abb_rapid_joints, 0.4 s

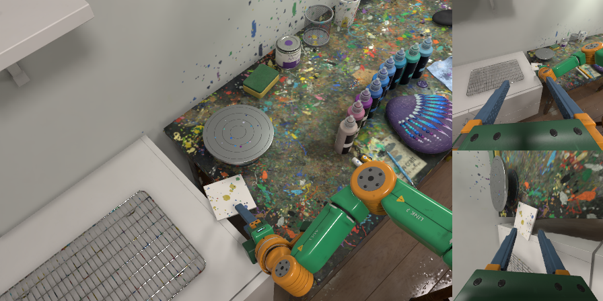R joints 58 57 -85 104 18 -94 24, 422 -378 58, 41 -68 -60, -32 51 -80, 45. L joints 69 19 -34 128 -111 87 28, 353 -65 329, 40 -78 -48, -88 -47 3, 80. Torso joints 730. Camera 368 -42 868, 11 -53 -84, -99 -7 -9
T_ROB_R: MoveAbsJ [57.8,56.6,-85.5,103.5,17.9,-93.8,24.2], vmax, fine, tool0;
T_ROB_R: g_MoveTo 45.2;
T_ROB_L: MoveAbsJ [69.3,19.3,-34.4,128.0,-111.4,86.7,28.0], vmax, fine, tool0;
T_ROB_L: g_MoveTo 80.0;
Set_torso [730.1];

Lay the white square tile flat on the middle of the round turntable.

T_ROB_R: MoveAbsJ [57.3,56.1,-85.5,99.3,17.7,-90.1,23.5], vmax, fine, tool0;
T_ROB_L: MoveAbsJ [69.3,19.2,-34.5,128.0,-111.5,86.7,28.0], vmax, fine, tool0;
